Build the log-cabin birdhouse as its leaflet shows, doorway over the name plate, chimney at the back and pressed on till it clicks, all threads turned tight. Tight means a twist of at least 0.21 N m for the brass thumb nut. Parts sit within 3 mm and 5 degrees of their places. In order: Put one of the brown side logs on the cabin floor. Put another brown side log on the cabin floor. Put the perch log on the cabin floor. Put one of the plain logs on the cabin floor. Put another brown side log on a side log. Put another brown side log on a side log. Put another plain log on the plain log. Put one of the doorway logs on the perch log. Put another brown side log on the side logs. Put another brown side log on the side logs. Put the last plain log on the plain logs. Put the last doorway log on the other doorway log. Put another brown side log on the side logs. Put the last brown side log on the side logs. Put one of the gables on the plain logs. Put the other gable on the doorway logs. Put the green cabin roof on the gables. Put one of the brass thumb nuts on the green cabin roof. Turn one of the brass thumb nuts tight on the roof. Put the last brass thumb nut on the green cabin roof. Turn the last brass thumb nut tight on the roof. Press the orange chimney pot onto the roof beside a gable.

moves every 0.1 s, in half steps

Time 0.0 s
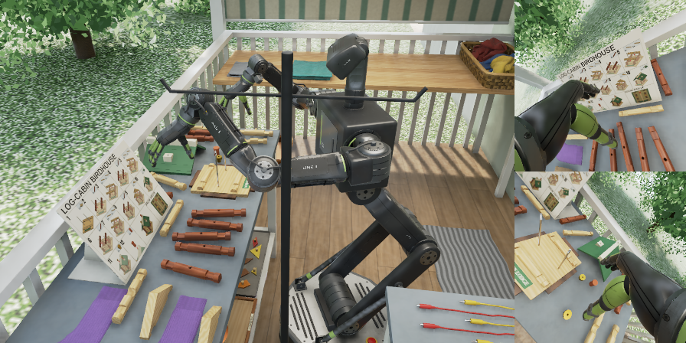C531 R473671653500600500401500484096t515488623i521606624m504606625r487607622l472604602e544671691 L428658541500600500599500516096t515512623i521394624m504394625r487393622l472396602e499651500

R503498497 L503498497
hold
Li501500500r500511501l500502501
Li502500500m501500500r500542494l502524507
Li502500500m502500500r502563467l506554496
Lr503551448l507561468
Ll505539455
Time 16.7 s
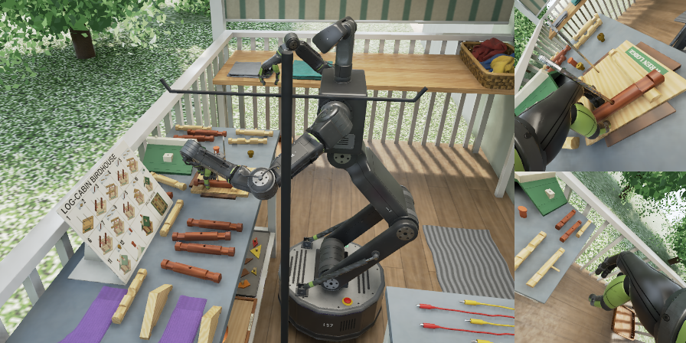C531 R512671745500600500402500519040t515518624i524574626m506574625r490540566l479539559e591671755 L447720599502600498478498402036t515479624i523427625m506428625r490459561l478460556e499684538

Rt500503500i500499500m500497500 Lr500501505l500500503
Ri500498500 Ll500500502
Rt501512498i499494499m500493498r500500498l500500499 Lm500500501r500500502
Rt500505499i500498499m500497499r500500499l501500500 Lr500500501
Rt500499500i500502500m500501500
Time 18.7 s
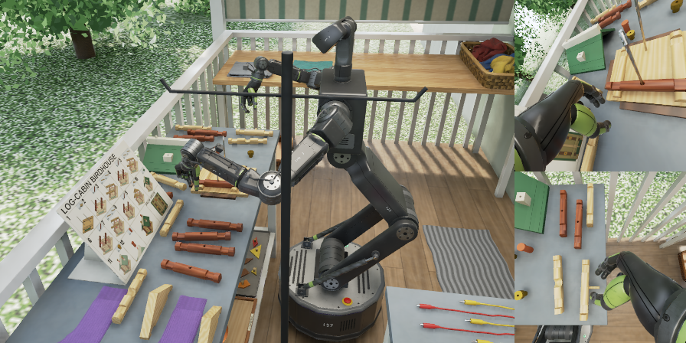C531 R486699726517576438426552544036t515521624i524573625m506572625r490540566l478539560e571675754 L434709580502600500548499412036t515479624i523427625m506428626r490460566l478461559e506679524

R443540438488518471500 L483500470501464502500
R443538435494518471500 L483500470500464500500e511492483
R445534434500518472500 L483500470500462500500
R446528439505520472500 L483498470500464503500
R451524445511520473500e416490456 L483500470500464503500
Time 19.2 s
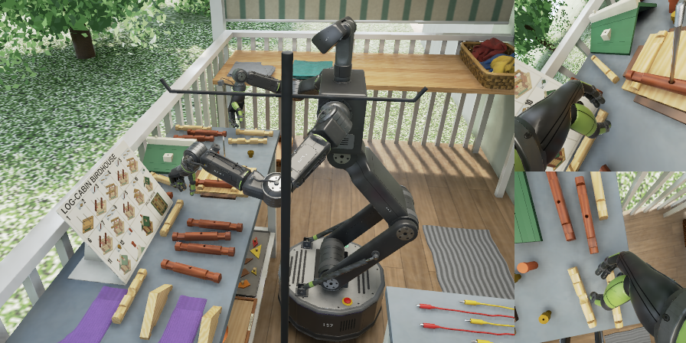C531 R470709709526569432453570554036t515521624i524573625m506572625r490540566l478539560e545683742 L428710572501600501575500434036t515479624i523427625m506428626r490460566l478461559e509678520

R454520452516518476500e425472464 L483500470500464500500
R459512464522520479500e432466466 L483500470500464500500
R464506473526520484500e438466466 L480502467498464501500
R467502483527520488500e443464467 L479502466498464501500
R469496492529520491500e450460469 L478500464498466501500
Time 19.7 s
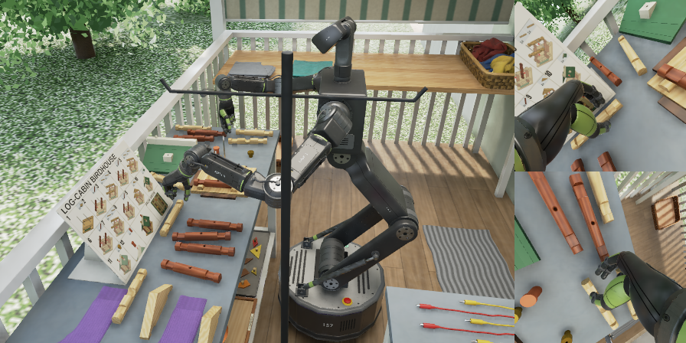C531 R459712701526579444477562575036t515521624i524573625m506572625r490540566l478539560e527674733 L422711562501600501593500463036t515479624i523427625m506428626r490460566l478461559e511677519

R470490499529520494500e457458471 L476498462498468501500
R472486508529520497500e463458474 L478500464498474501500
R475482513530520498500e467454476 L479500468498482501500
R477478516530520501500e469454476 L486500478498490501500
R477472519529520504500e475456477 L495498491
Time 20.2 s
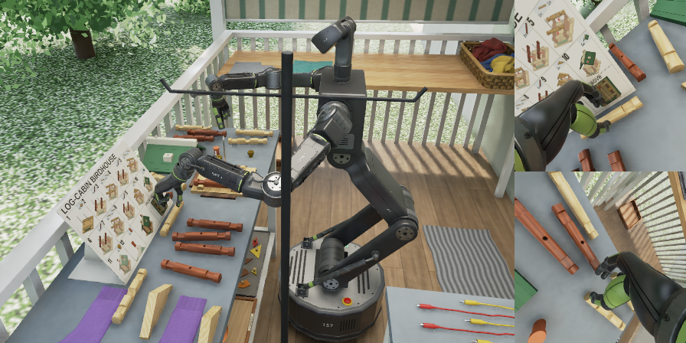C531 R451708704518591464494538592036t515521624i524573625m506572625r490540566l478539560e517662726 L416712554500600500598500481036t515479624i523427625m506428626r490460566l478461559e509677520

R478466524531520506500e474464472
R479464528532520507500e476470471
R478464529531520508500
R479468531527520511500
R483488530527518511500
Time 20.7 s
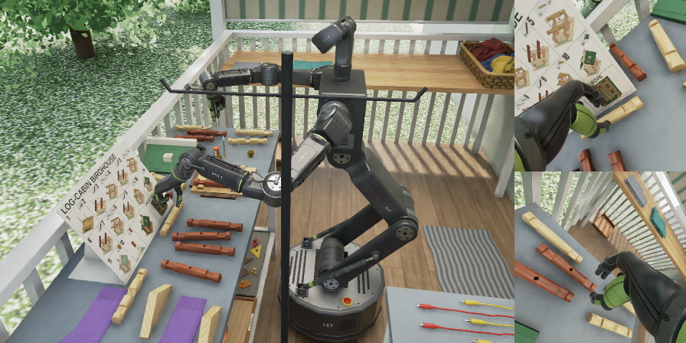C531 R444699713506599488511511599036t515521624i524573625m506572625r490540566l478539560e512654719 L416712554500600500598500481036t515479624i523427625m506428626r490460566l478461559e509677520

R486518530525516511500
R491544523519512510500
R496558514511508507500
R502548506
R504522502
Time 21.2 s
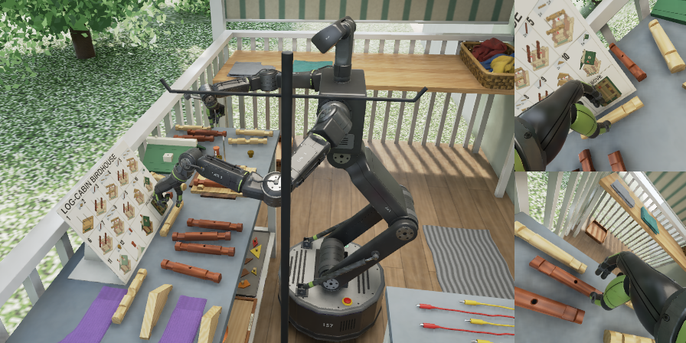C531 R441711717500600500519500598036t515521624i524573625m506572625r490540566l478539560e510659716 L416712554500600500598500481036t515479624i523427625m506428626r490460566l478461559e509677520

hold
L503496500
hold
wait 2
R505496503 L502496506
L502494506
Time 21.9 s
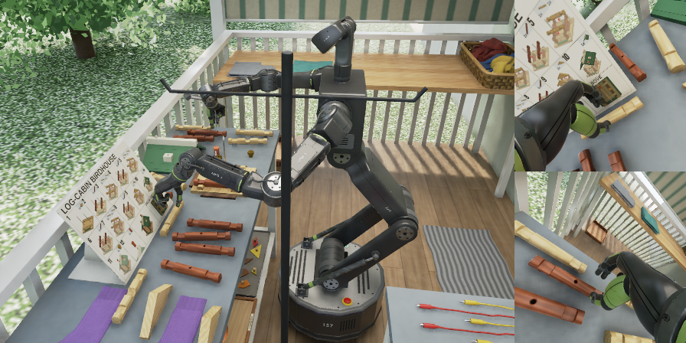C531 R442711717500600500519500598036t515521624i524573625m506572625r490540566l478539560e511659716 L416712555500600500598500481036t515479624i523427625m506428626r490460566l478461559e509677520

R504496502
hold
hold
R498510494501496502500
R493522488501494502500
R495528491
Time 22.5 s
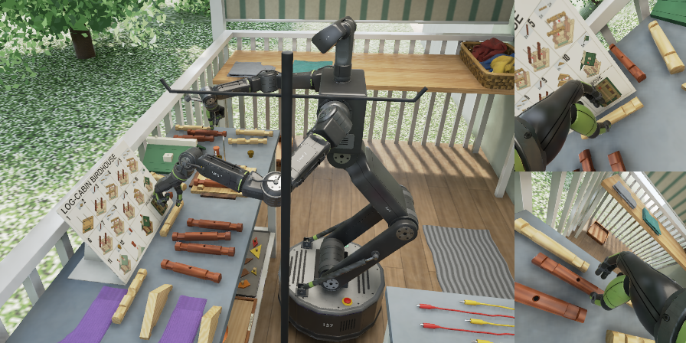C531 R441713716499600501517500599036t515521624i524573625m506572625r490540566l478539560e510661715 L416711555500600500598500481036t515479624i523427625m506428626r490460566l478461559e509677520

R500528497
R504530502
R504528502
R504522502
R504516502
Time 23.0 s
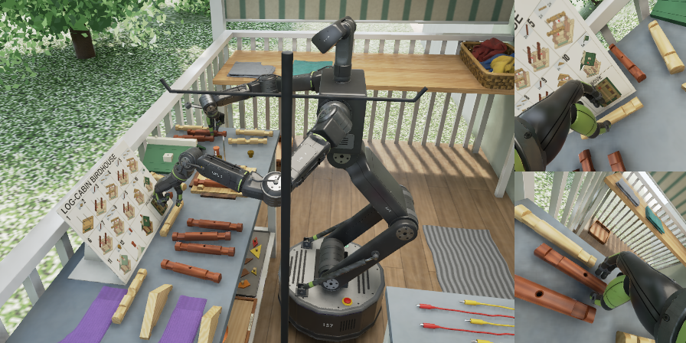C531 R440721715499600501516500599036t515521624i524573625m506572625r490540566l478539560e510665713 L416711555500600500598500481036t515479624i523427625m506428626r490460566l478461559e509677520

R501508502
hold
hold
hold
Rt500511500i500489500m500489500
Rt501510498i500495499m500496499r500500499l501500499
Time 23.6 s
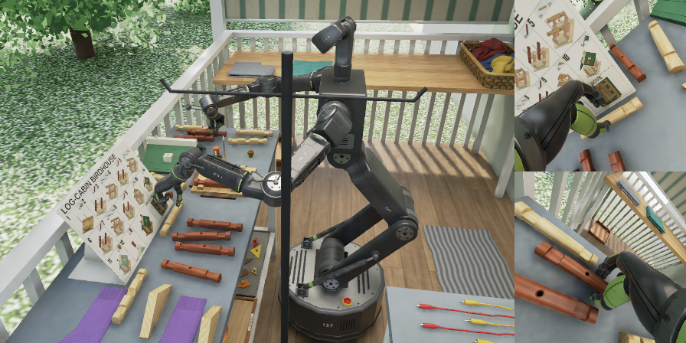C531 R440722715499600501516500599032t515523624i524570626m506570625r490540566l478539560e510665713 L416711555500600500598500481036t515479624i523427625m506428626r490460566l478461559e509677520

Rt500503500i500497500m500497500r500501500l501500500
Rt500501500i500498500m500499500
Rt501516496i499489498m500490497r500500498l500500499
Rt503533487i498481494m499482493r500500497l500500497
Rt505539480i497479491m499480490
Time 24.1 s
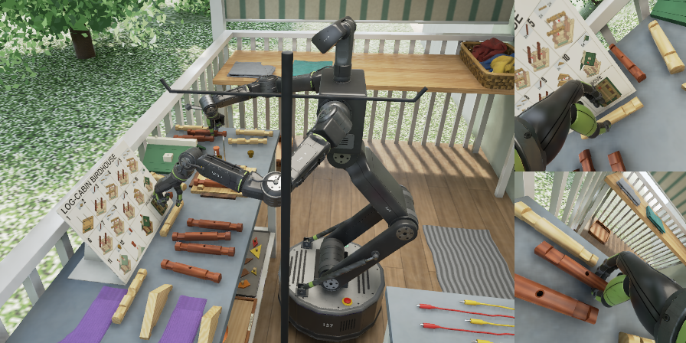C531 R440722715499600501516500599018t515530624i524564625m506564624r490540564l479539558e510665713 L416711555500600500598500481036t515479624i523427625m506428626r490460566l478461559e509677520

Ri497480492m499481491r500500497l501500497
Rt505539480i496478492m500480491r500500497
Rt505538481l501501498
R503488500t504536483i497479492m499481491r500500497l500500498
R503474500t504532486i498481493m497483492l500500498
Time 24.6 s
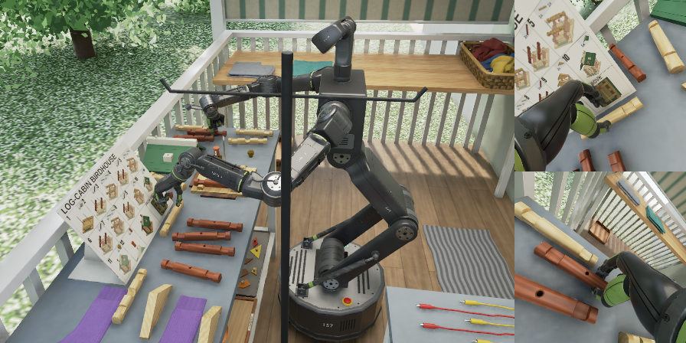C531 R440721715499600501516500599017t515531623i523564625m509564625r490540560l479540554e510665713 L416711555500600500598500481036t515479624i523427625m506428626r490460566l478461559e509677520

R503456500500496500500t503528489i499484495m497485494r500501497l500500498e496474508
R503438500500490500500t503524491i498486495m498487495l500501498
R503430495500480500500t502522492i498488496m498488495r500501498
R506434485500468500500t502520493i498489496m498490496r499501498l500501499
R506444476500462500500t502519493i499490496l500501499
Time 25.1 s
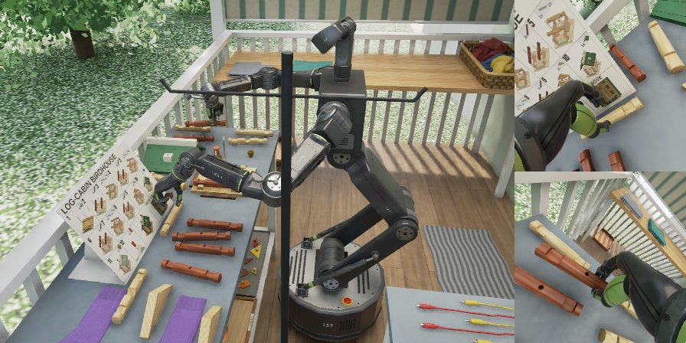C531 R441706713499600501501499600018t515530624i523564626m506564625r490541557l479541552e512657719 L416711555500600500598500481036t515479624i523427625m506428626r490460566l478461559e509677520

R506454469499458498500t503521493i499489496r500501499
R506462464499458498500t503524491i498487496m500488495r500502499
R508468462500458500500t504529488i498484495m500485494e510482518
R508474462498458501500t504531487i498483494m499485493e510480518
R509478464497460500500
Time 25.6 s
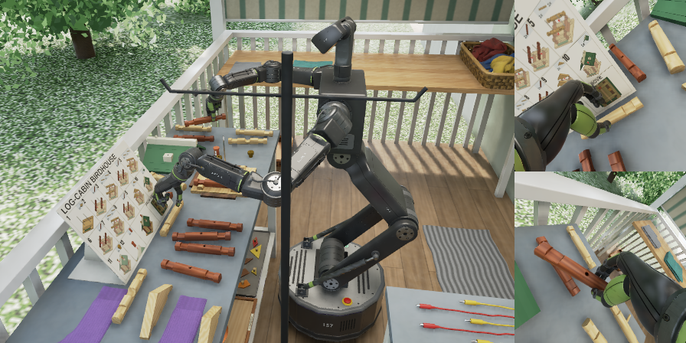C531 R442696704499600501462499592018t515530624i524563625m507563625r490543556l478542551e515652725 L416711555500600500598500481036t515479624i523427625m506428626r490460566l478461559e509677520

R509482464499458498500t503530487i498485494
R508484462500458500500t503529488m499486494
R508484462498460501500
R507486465498460501500t503528489i498486495m500487494
R507488465498458501500
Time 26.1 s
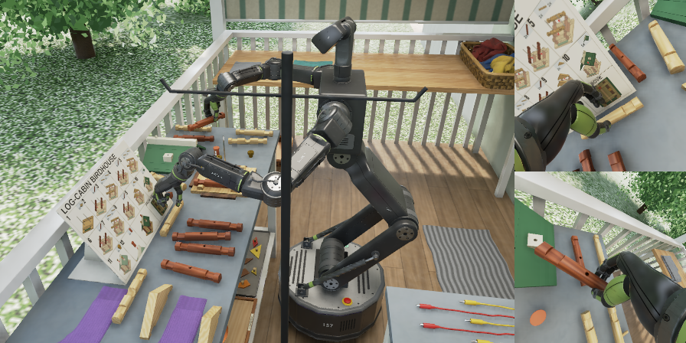C531 R443693693499600501429499571018t515530624i524563625m506563625r490543556l478542551e518650729 L416711555500600500598500481036t515479624i523427625m506428626r490460566l478461559e509677520

R507488465497458500500
R509488467499458498500
R507488465500458500500t503527490m499487495e509494511
R507488465498458501500e509494511
R507488468498460501500i498487496e506496508
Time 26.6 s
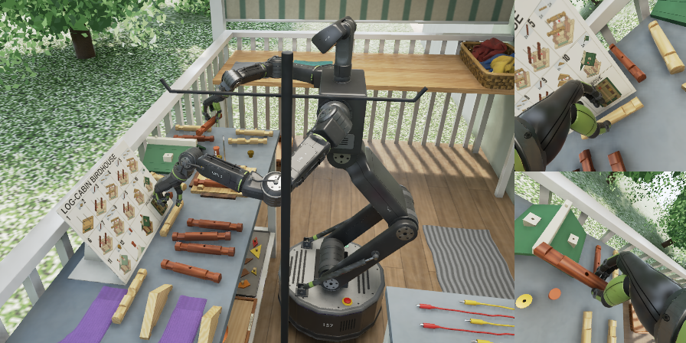C531 R445690683500600501407499537018t515530624i524563625m506563625r490543556l478542551e520649732 L416711555500600500598500481036t515479624i523427625m506428626r490460566l478461559e509677520

R507490468498460501500t503526490m499488495e505498506
R507488468498458501500
R509488467499458498500
R507488468499460498500t503524491
R506488466498458501500
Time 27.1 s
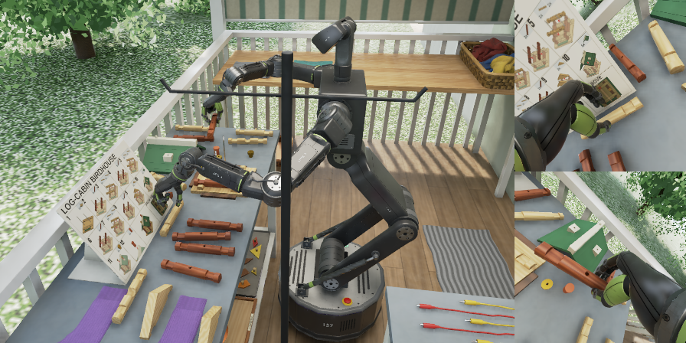C531 R446687674500600501400500498018t515530624i524564625m506563625r490543556l478542551e521649733 L416711555500600500598500481036t515479624i523427625m506428626r490460566l478461559e509677520

R507488465498458501500
R509490467498458501500i498487496m500489495
R506488466498458501500
R506488466497460500500
R507488465500460500500
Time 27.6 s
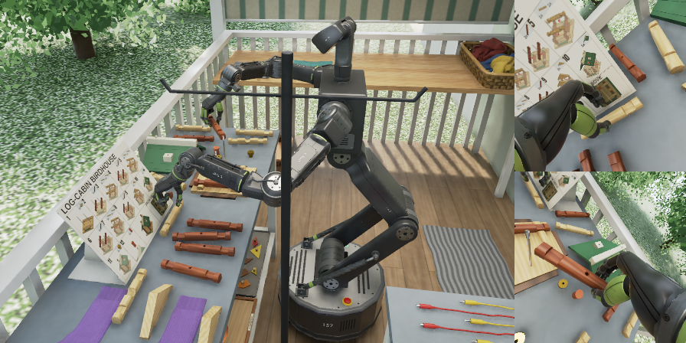C531 R448685664500600500409500459018t516530624i524564626m507563625r490543556l478542551e520650732 L416711555500600500598500481036t515479624i523427625m506428626r490460566l478461559e509677520

R507486465500458500500e487496485
R508486462498458501500e483494480
R508486462498460501500
R508486462498460501500
R508486460498458501500
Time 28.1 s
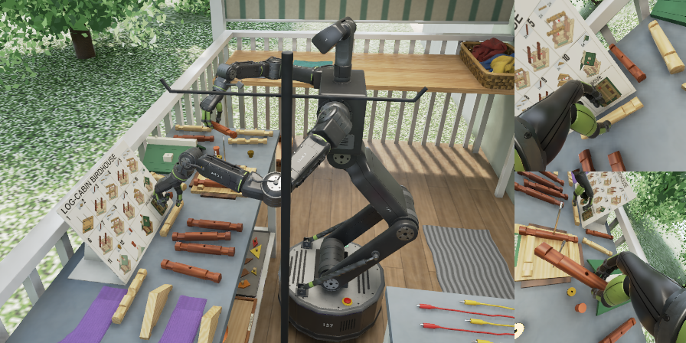C531 R449682653500600500432500427018t516530624i524564626m507563625r490543556l478542551e516649726 L416711555500600500598500481036t515479624i523427625m506428626r490460566l478461559e509677520

R508486457500458500500
R508486454500458500500
R509484451498458501500
R510484450500460500500
R509484448500464500500
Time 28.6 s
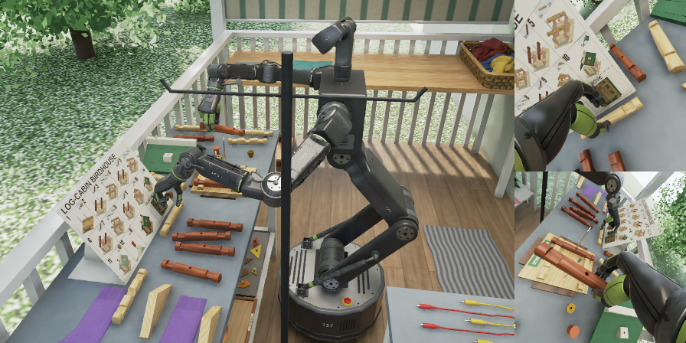C531 R451679639500600500466500406018t516530624i524564626m507563625r490543556l478542551e509650714 L416711555500600500598500481036t515479624i523427625m506428626r490460566l478461559e509677520

R510484450500472500500
R508484454500482500500
R507486468498492501500
R505494488
R503498500500500500500
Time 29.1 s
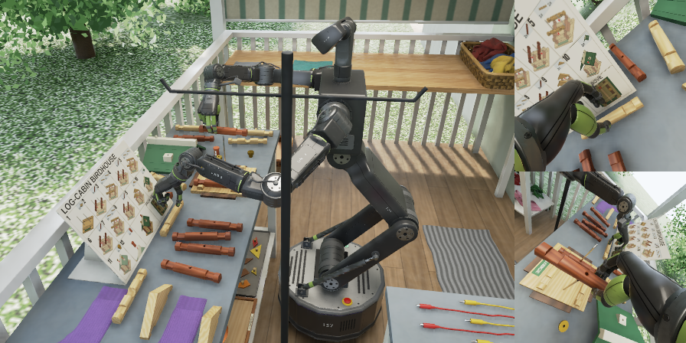C531 R452676629500600500481500402018t516530624i524564626m507563625r490543556l478542551e505649705 L416711554500600500598500481036t515479624i523427625m506428626r490460566l478461559e509677520

hold
hold
R502500499500496497500
R500504494500492497500
R502512496500494497500e494498487
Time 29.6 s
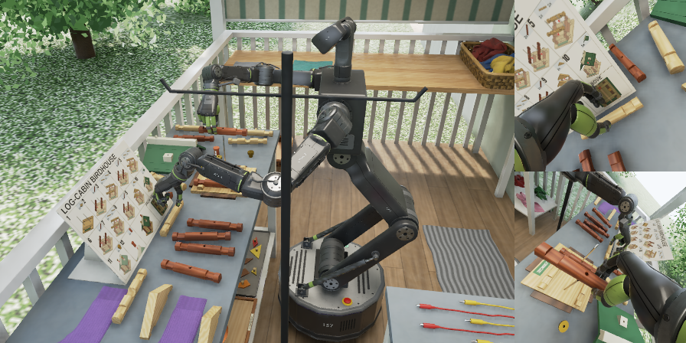C531 R452677628502600501484501401018t516530624i524564626m507563625r490543556l478542551e505649703 L416711555500600500598500480036t515479624i523427625m506428626r490460566l478461559e509677520

R501518502
R501518504
R503516503
R503510503
hold
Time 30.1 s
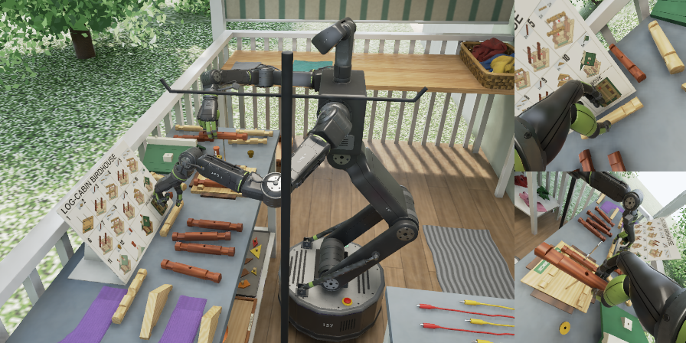C531 R452681628502600501485501401018t516530624i524564626m507563625r490543556l478542551e505651703 L416711555500600500598500481036t515479624i523427625m506428626r490460566l478461559e509677520

hold
hold
R503510500504500502500
R504526499507500505500
R504540499
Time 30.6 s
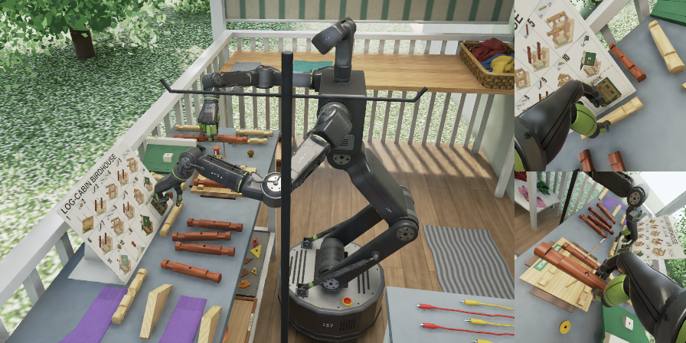C531 R452686628500600504485504401018t516530624i524563625m507563625r490543556l478542551e505652703 L416711555500600500598500481036t515479624i523427625m506428626r490460566l478461559e509677520

R503550503501500502500
R503558503
R503562503
R504562502
R503562503e505530496
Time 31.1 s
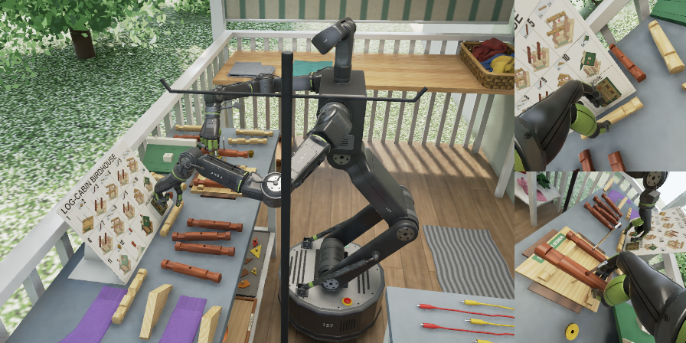C531 R452703628500600504485504401018t516530624i524564626m507563625r490543556l478542551e506661704 L416711555500600500598500481036t515479624i523427625m506428626r490460566l478461559e509677520

R503560503e503526495
R501554502t502523492i498488496
R503548503
R503538503
R504528502
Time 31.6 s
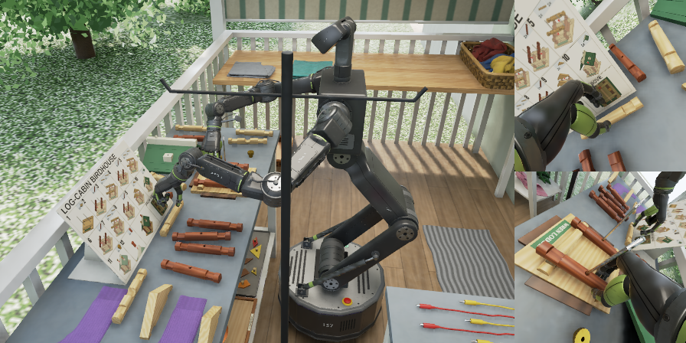C531 R452717629500600504485504401018t516530624i523564626m507563625r490543556l478542551e507669703 L416711555500600500598500481036t515479624i523427625m506428626r490460566l478461559e509677520

R503518500
R501512502500500497500t502525491i499487496
R500508503499500496500
R501504504500500497500
hold
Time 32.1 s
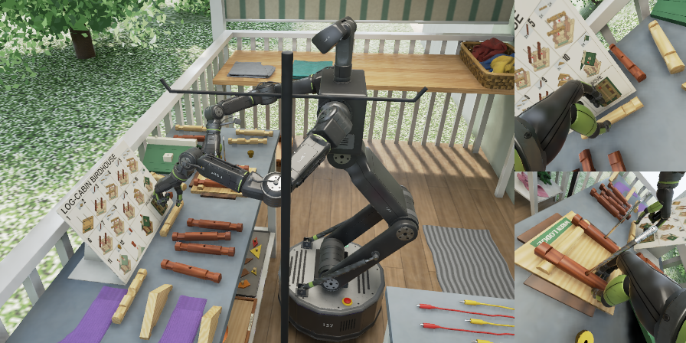C531 R451719628502600504485504401018t516530624i524564626m507564625r490543556l478542551e507670702 L416711555500600500598500481036t515479624i523427625m506428626r490460566l478461559e509677520

hold
Rt501513496i499493498m499494498
Rt499500500i500499500m500499500
Rt500498500i500502500m500502500
Rt500496500i500504500m500504500
Rt500492500i500508500m500508500r500499502l500499501
Ri499508499m500508500r500496504l500499503
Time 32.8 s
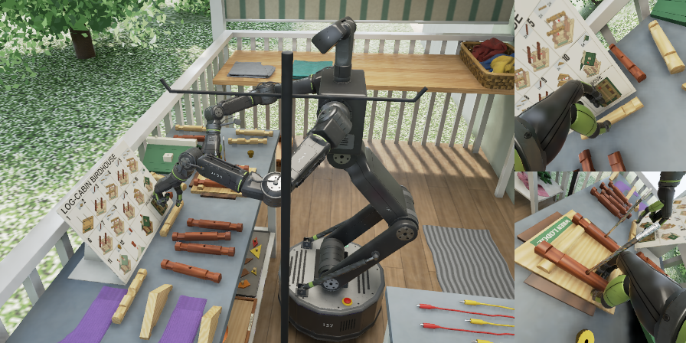C531 R451720629503600504485504401028t516526624i524569626m507569625r490543556l478541551e507670702 L416711555500600500598500480036t515479624i523427625m506428626r490460566l478461559e509677520

Ri499504499m500504500r500499505l500499503
Rt500499500r500499503l501498506
R503488500i500499500r500501504l500500503
R503476500l500500503
R501460507r500501503l500500502
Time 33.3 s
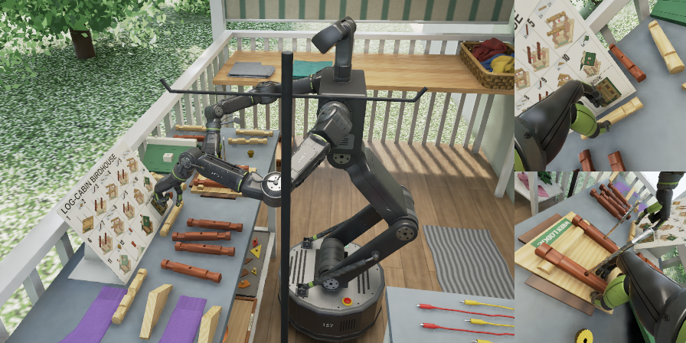C531 R452717629502600504485504401036t515521624i524572625m507573625r490541563l478540557e507669702 L416711555500600500598500480036t515479624i523427625m506428626r490460566l478461559e509677520

R498446520r500500502
R496448545
R493464579r500499501l501500501e510478543
R490482603498502501500r500499501e521490556
R488492610e522496552
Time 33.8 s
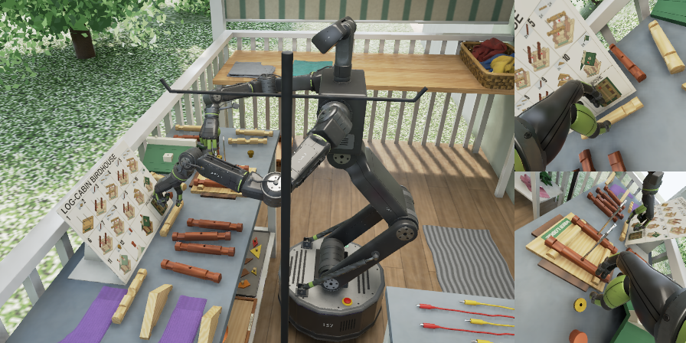C531 R449707644502600504484504401036t515522624i524572625m507573625r490541565l479539559e510664712 L416711555500600500598500481036t515479624i523427625m506428626r490460566l478461559e509677520

R490498610r500499501
R492496609498502501500r500500501
R504498607
R515500608500502500500
R529502603498502501500e543500558
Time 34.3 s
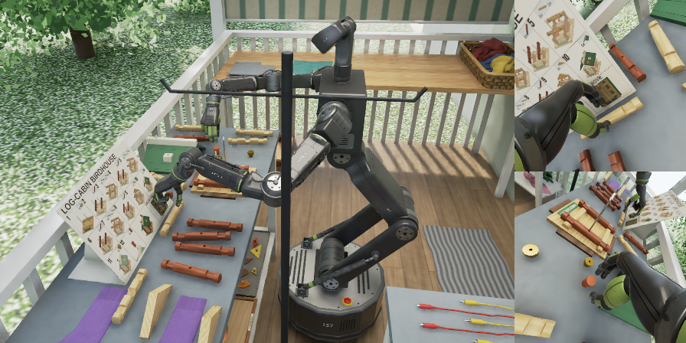C531 R448707674501600502483503401036t515522624i524572625m507573625r490540566l479539559e518664726 L416711555500600500598500481036t515479624i523427625m506428626r490460566l478461559e509677520

R545502600e554498564
R559502592500502500500
R569504583
R579506575497502500500
R582506572
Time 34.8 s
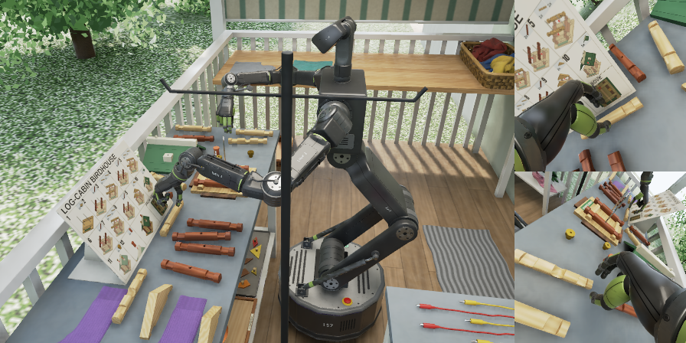C531 R464708699500600501481501402036t515522624i524572625m507573625r490540566l479539559e537665745 L416711555500600500598500481036t515479624i523427625m506428626r490460566l478461559e509677520

R581506568
R574504563
R563504554500502500500
R550502541e552486522
R532500525e529486512
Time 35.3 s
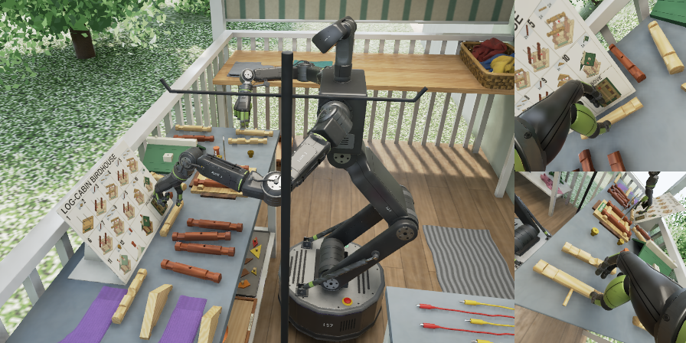C531 R483710715499600500480500402036t515522624i524572625m507573625r490540566l479539559e558663755 L416711555500600500598500481036t515479624i523427625m506428626r490460566l478461559e509677520

R513498510
hold
hold
hold
hold
hold
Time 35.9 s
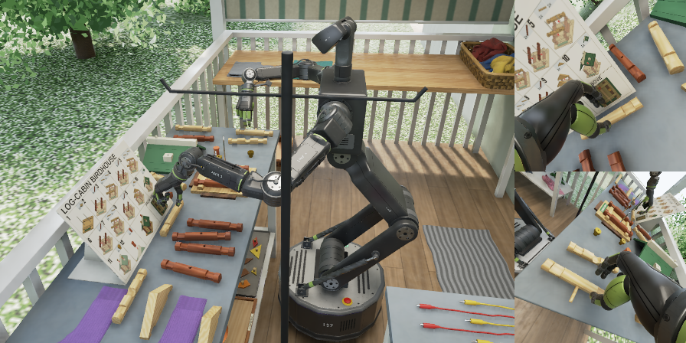C531 R484710716500600500480500402036t515522624i524572625m507573625r490540566l479539559e559662756 L416711555500600500598500481036t515479624i523427625m506428626r490460566l478461559e509677520

hold
R502500499
hold
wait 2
R499510498500496500500
R495522497500492503500
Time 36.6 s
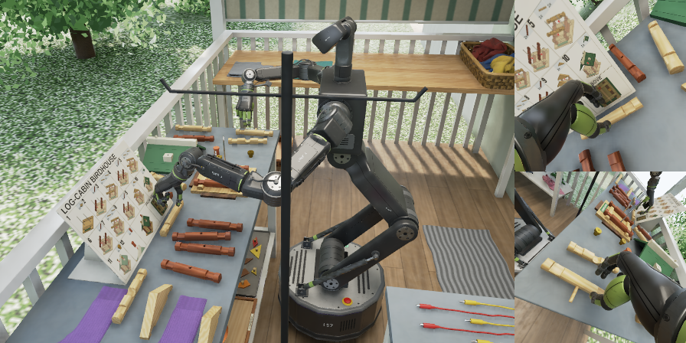C531 R484711716500600500481500402036t515522624i524572625m507573625r490540566l479539559e559662755 L416711555500600500598500481036t515479624i523427625m506428626r490460566l478461559e509677520

R495532497
R499536498
R501534502500500500500
R503528500
R503520500
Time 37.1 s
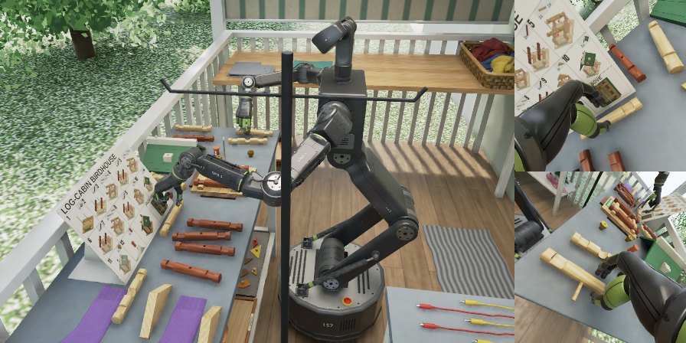C531 R483721716499600500484500401036t515522624i524572625m507573625r490540566l479539559e557666754 L416711555500600500598500481036t515479624i523427625m506428626r490460566l478461559e509677520

R502514499
R500506500
hold
hold
hold
Rt500511500i500489500m500489500
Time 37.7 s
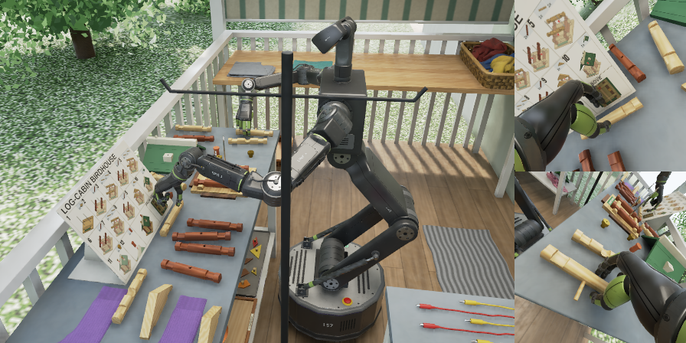C531 R483723716499600500484500401036t515522624i524572625m507573625r490540566l479539559e557667754 L416711555500600500598500481036t515479624i523427625m506428626r490460566l478461559e509677520

Rt500505500i500498500m500498500r500500499
Rt501518495i499492498m499491497r500500497l500500498
Rt499503500i500495500m500495500r499500500l500499500
Rt499496501i500500501m500499501r500500501
Rt501511497i499494499m500494498r500501500l501500500
